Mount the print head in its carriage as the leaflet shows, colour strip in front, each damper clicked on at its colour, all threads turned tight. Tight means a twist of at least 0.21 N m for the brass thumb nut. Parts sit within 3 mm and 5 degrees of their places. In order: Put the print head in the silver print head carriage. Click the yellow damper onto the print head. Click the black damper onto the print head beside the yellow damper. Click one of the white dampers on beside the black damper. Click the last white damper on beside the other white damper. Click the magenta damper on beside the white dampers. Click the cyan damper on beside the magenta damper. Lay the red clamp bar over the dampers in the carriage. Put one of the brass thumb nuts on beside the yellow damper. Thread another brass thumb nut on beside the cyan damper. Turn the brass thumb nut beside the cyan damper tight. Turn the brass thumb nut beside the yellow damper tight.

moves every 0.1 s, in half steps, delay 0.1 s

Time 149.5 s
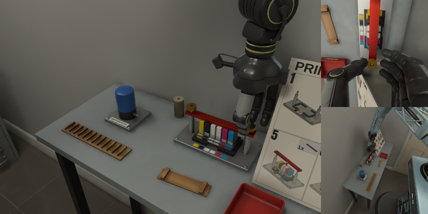C535 R550609387499600500558501581034t500468677i530525678m500525678r470525678e493440370

R431498519t500505499
R452498464t500502500
R510500432
R560502440
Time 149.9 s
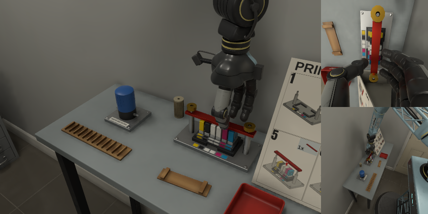C535 R539609388500600500558500581029t500473676i530525678m500525678r470526678e491436370

R574502481
R548500530r500490498
R493498558r500497500
R442500561
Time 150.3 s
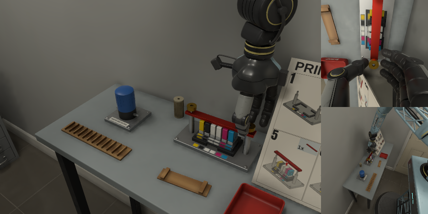C535 R550609387499600500558501581033t500469677i530525678m500525678r470525678e493440370

R433500519
R452500464
R509498434
R560500440e518518455
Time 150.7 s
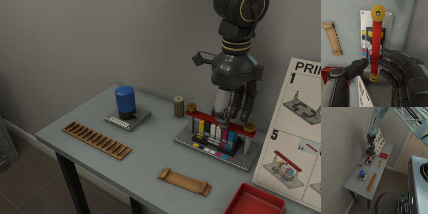C535 R538609387500600500558500581029t500473676i530525678m500525678r470526678e491436370

R576502479e514530485
R550502530r500490497e505528518
R493500558r500497499e490504543
R442500563
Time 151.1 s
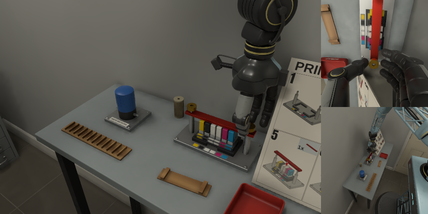C535 R548609389499600500558500581032t500470677i530525678m500525678r470524678e493440371

R432500521
R452500464
R509498434
R560498440
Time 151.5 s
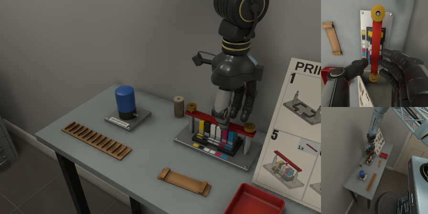C535 R538609387500600500558500581029t500473676i530525678m500525678r470526678e491436370

R574502479
R548502530500502500500r500490498
R492500560r500497499
R442498563
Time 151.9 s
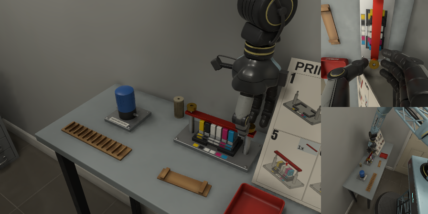C535 R550609387499600500558500581033t500469677i530525678m500525678r470525678e493440371

R433498519r500501500
R454500463
R509500434
R559500441
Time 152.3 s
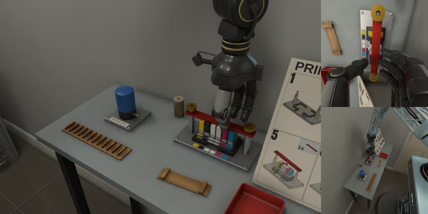C535 R539609387500600500558500581029t500473676i530525678m500525678r470526678e491436370

R574502480r500493499
R548502530r500489498
R493500558r500497500
R442498563
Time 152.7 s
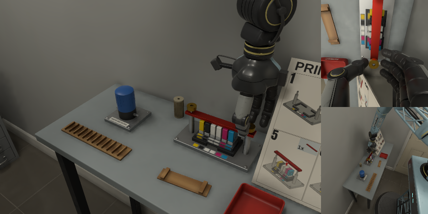C535 R548609389500600500558500581032t500470677i530525678m500525678r470524678e493440370

R433500519
R452500464
R509500434
R560500440
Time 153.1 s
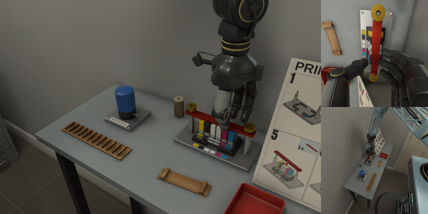C535 R539609388501600500558500581029t500473676i530525678m500525678r470526679e491436370

R574502479
R548502530r500490497
R492498560r500497499
R444498563500498500500
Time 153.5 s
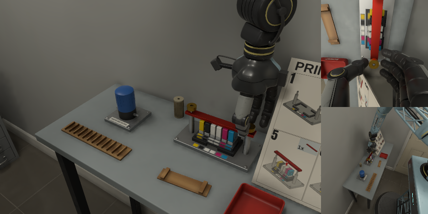C535 R548609389500600500558500581032t500470677i530525678m500525678r470524678e493440370

R444500522501488498500r500501500
R470502473502478499500
R504502455502472499500
R525502461504466499500
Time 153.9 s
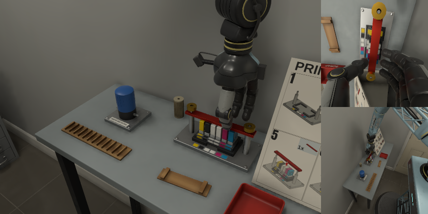C535 R541609389501600501549499587029t500473676i530525678m500525678r470525678e492437368

R531502475504464499500
R530502479502464499500
R523502485502466499500
R512504495504468499500
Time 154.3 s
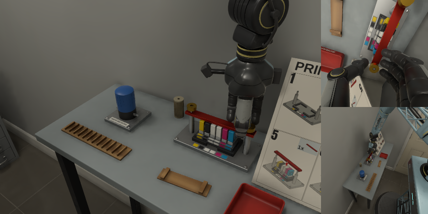C535 R547610384501600504523496597029t500473676i530525678m500525678r470525678e496439357

R507502498502480499500
hold
R499498502500500500500
hold
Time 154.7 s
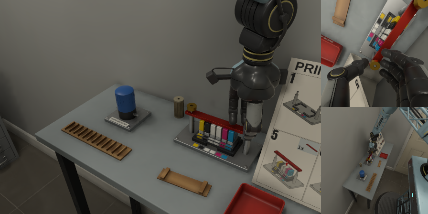C535 R549610383501600505512495599029t500473676i530525678m500525678r470525678e496440355

Rt500511500i500493501m500493501r500493501
Rt500523492i500487496m500486495r500487496
Rt500526488i500486496m500492498r500487496
Rt500526487i500486495m500489498r500486495
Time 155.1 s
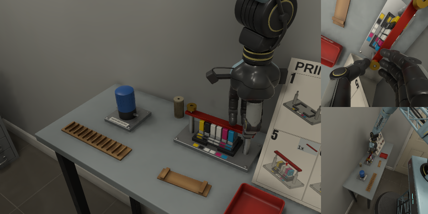C535 R548610383501600505512495599018t500480675i530516676m500522678r470516676e496440354

Rt500525486i500489496m500486495r500489496
Rt500524486i500489497m500485495r500489497
Rt500524485i500493497r500489495
Rt500524486r500488495
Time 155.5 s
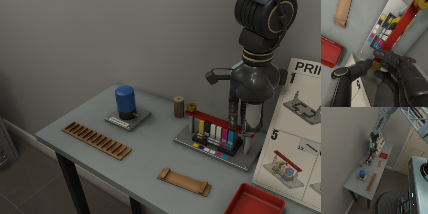C535 R548610383500600505512495599016t500485673i530503672m500524678r470509674e496440354

Rr500487493
Ri500499500
hold
hold
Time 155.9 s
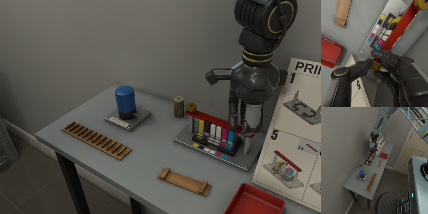C535 R548610383500600505512495599016t500485673i530500670m500524678r470508673e496440354

R502498507500512500500
R504498509500526500500
R504498509498532499500
R504498509498532499500
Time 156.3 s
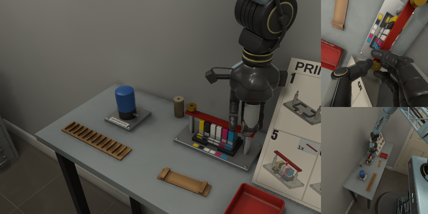C535 R548610383501600506524494597015t500485672i530500671m500523678r470508673e496440356

R504498509499530498500
R504498507501530498500r500490496
R506498508500532500500r500489496
R506498508500532500500
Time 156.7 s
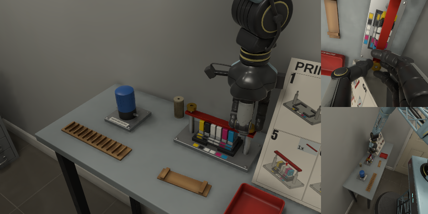C535 R548611383502600505546495589015t500485672i530500671m500524678r470508673e495439360

R506498508498532499500r500488495
R507498506500532500500r500487493
R507498506501532498500
R507498506501530498500
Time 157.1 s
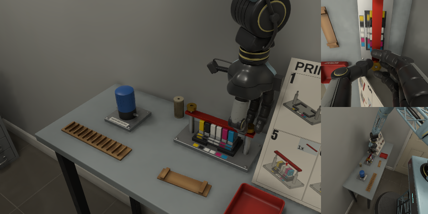C535 R548611384503600504568495573015t500485672i530500671m500524678r470508673e494439365

R507498504500522500500
R507498504500514500500
R508498502498508499500
hold
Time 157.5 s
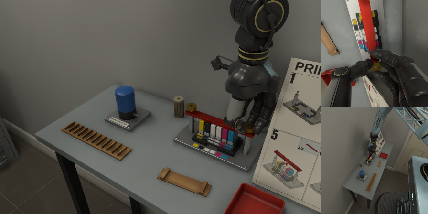C535 R548611384504600503576495565015t500485672i530500671m500524678r470508673e493439368

hold
Rt500518491m500489497r500494498
Rt500506497m500496499r500498499
Rt500499500m500501500r500500499
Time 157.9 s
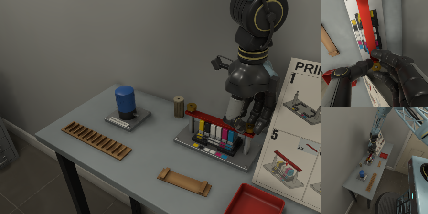C535 R548611384504600503576495564016t500485672i530500671m500524678r470508674e493439368

R506498502i500501500r500500499
Rt500501499i500502500m500501500r500501500
Rt500501499m500501500r500501500
Rt500499500i500504501m500503500r500503501
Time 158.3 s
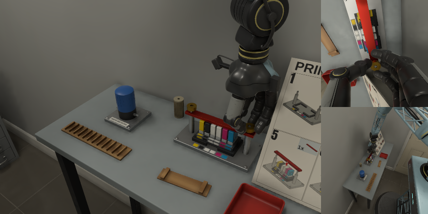C535 R548610385504600503576495564020t500481673i530501670m500525679r470509673e493439368

R504498501500496500500t500493500i500513503m500506499r500513502
R502496499500478500500t500489502i500520506m500505500r500518504
R501496496500460500500t500487502i500519505m500502500
R499498498500452500500t500492502i500514504m500499500r500507502
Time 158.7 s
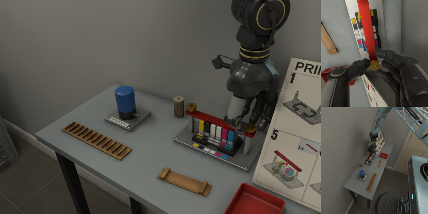C535 R549610384503600503569495572033t500474674i530516675m500530678r470523676e494439365

R499500496500450500500t500498501i500508502m500498500r500502501
R499500498502450501500m500498500r500501501
R499500496500452500500
R499502496500452500500
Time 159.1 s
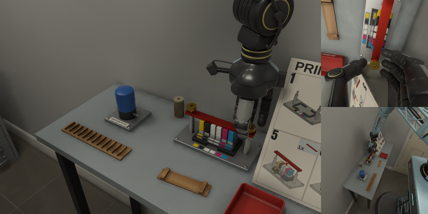C535 R549610384502600505538495592036t500469675i530526678m500528678r470527678e495439358

R498504499500454500500i500501500
R499502498500472500500
R498500499500490500500
hold
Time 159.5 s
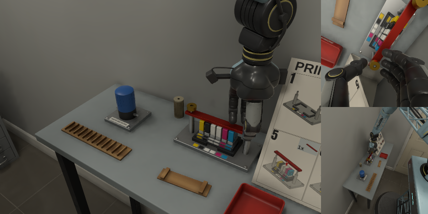C535 R548610383501600505512495599035t500470676i530527678m500528678r470527678e496440355

hold
Rt500501500i500499500m500498500r500498500
Rt500500501i500501500m500499500r500499500
Rt500505499i500498500m500497499r500497499
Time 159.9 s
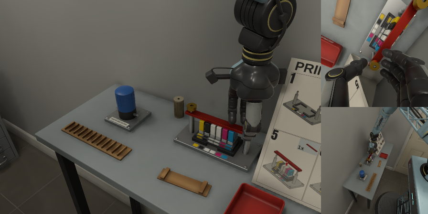C535 R548610383501600505512495599034t500470676i530527678m500527678r470526678e496440355

Rt500501500i500499500m500499500r500499500
Rt500501500i500500501
R500496500t500506498i500498499m500497499r500497499
R497480505500504500500t500501500i500499500m500499500r500499500
R492464512500512500500t500502500m500499500r500499500
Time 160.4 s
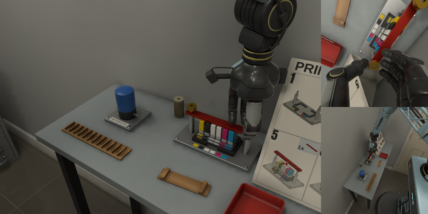C535 R548607384501600505514495599027t500474675i530525678m500524678r470524678e496439355

R487468524498530501500t500504499i500497500m500498500r500498500
R482486535495548503500t500499501i500500501m500500501r500501501
R479500540495554503500t500498501m500501500r500501500
R479506538495552503500i500501500
